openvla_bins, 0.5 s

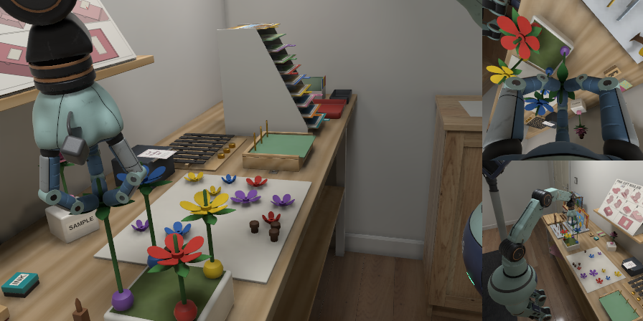R -167 51 520, 8 87 49, -98 -3 22, 9, tips 0 -13 132, 10 5 132, -11 6 132. Base. Camera 1236, -7 -93 -36

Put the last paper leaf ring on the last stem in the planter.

128 128 128 128 128 128 36 128 123 128 133 131 128 123 132 129 128 128 128
